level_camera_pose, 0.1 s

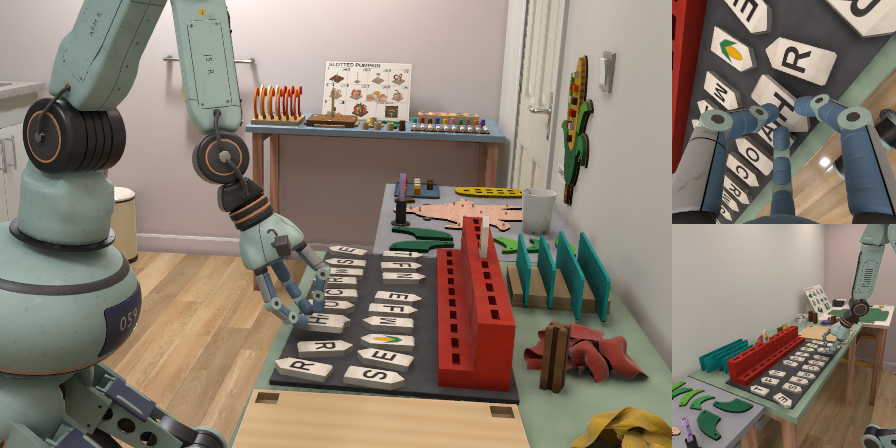R -31 419 1017, 50 86 -7, -85 51 14, 22, tips 0 -14 144, 20 8 146, -19 7 146. Base. Camera 1204, 1 27 96, 100 -2 0
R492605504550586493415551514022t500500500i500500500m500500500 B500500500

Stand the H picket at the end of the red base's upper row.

R496599502554584496421552532007t500499500i491498496m509498496
